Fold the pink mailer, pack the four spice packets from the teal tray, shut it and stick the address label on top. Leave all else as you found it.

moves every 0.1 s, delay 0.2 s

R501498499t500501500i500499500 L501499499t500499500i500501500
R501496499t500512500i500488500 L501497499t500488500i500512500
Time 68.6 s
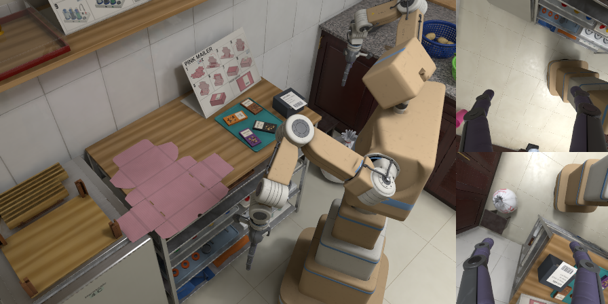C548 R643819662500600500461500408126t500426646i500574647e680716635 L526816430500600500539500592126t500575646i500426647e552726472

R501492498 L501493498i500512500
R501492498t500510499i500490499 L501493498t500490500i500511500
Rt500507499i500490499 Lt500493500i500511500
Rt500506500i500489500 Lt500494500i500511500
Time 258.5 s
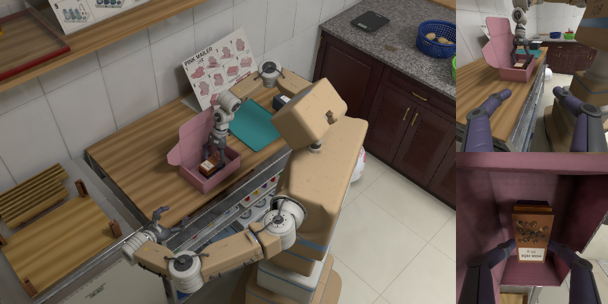C548 R485856556479595478571500430050t500466646i500533646e545768596 L455829470548531582586500449070t500544646i500457647e475783392

hold
hold
hold
R502499502
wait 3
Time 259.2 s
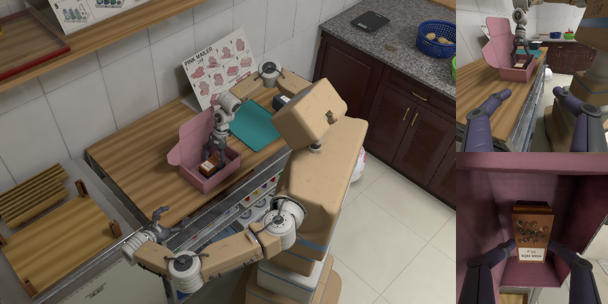C548 R485856556478595478571500429050t500466646i500533646e545768596 L455829470548531582586500449070t500544646i500457647e475783392

Rt500505499i500493499
Rt500499500i500499500
Rt500498500i500502500
Rt500496500i500504500
Rt500490500i500511500
Rt500484500i500517500
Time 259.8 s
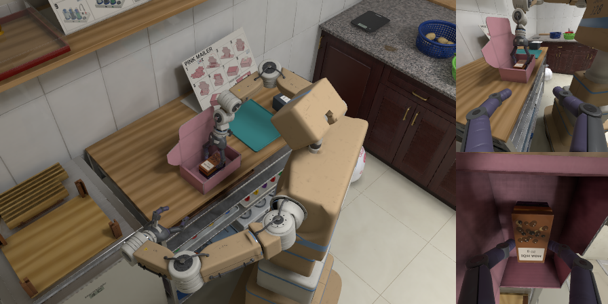C548 R485856556478595478571500429055t500463646i500535646e545768596 L455829470548531582586500449070t500544646i500457647e475783392

Rt500488500i500513500
Rt500494500
hold
hold
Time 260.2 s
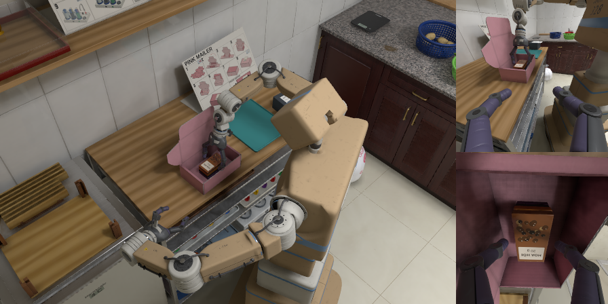C548 R485856556478595478571500429084t500449646i500549647e545768596 L455829470548531582586500449070t500544646i500457647e475783392

R502488501
R503469501e503479499
R509456503
R518453507
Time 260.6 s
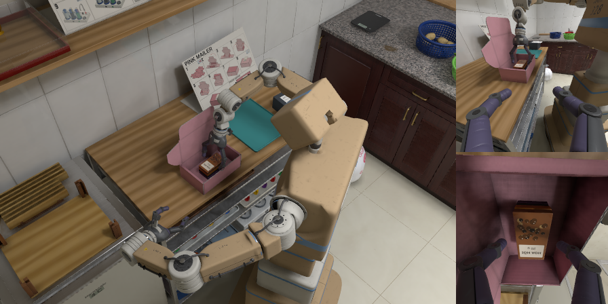C548 R485850557478595478571500429085t500448646i500550647e546764597 L455829470548530582586500449070t500544646i500457647e475783392

R530458512
R540464516
R536475514
R520489507
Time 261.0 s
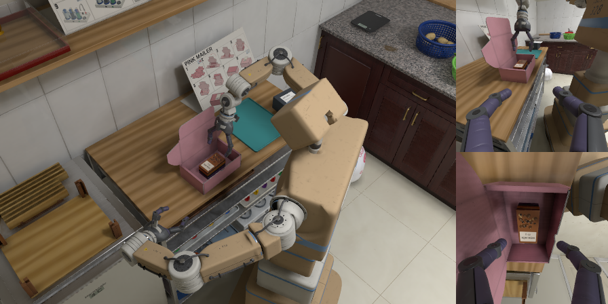C548 R498832562477595479571501429086t500448646i500551647e558753604 L455829470549530582586500449070t500544646i500457647e475783392

R506497501
hold
hold
hold
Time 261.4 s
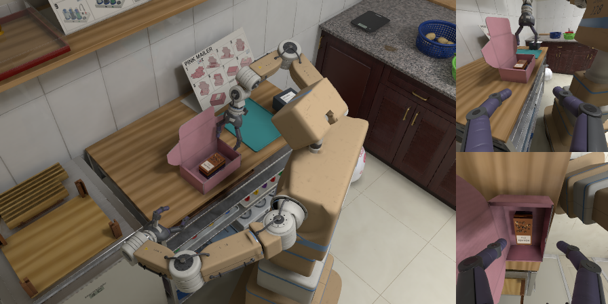C548 R501830563478595478571500429086t500448646i500550647e562752606 L455829470548530582586500449070t500544646i500457647e475783392

B500500499
B500502491
B501506476
B502510458
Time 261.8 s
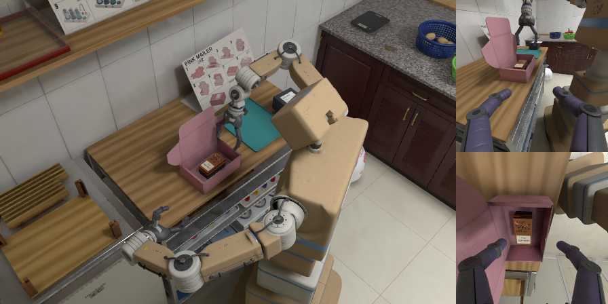C548 R502830563478595478570500429086t500448646i500550647e563752606 L455829471549531582586500448070t500544646i500457647e474783392

B502513445
B503515437
B503515433
B503515434
